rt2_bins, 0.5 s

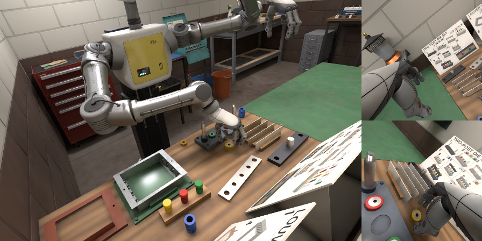R 649 25 39, 0 0 -100, 88 47 0, 48, tips 13 19 134, 26 82 135, 7 83 135, -11 44 71. L 615 335 363, 0 0 -100, -100 0 0, 66, tips 12 -10 134, 25 -92 136, 6 -92 136, -11 -44 71. Base. Camera 1066 -433 534, -73 44 -53, 58 80 -13

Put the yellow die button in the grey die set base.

0 128 128 117 128 128 128 160 129 132 128 128 124 128 128 124 128 128 128 128 128 128 128 128 128 128 94 128 128 128 128 128 128 128 128 128 128 128 128 128 128 128
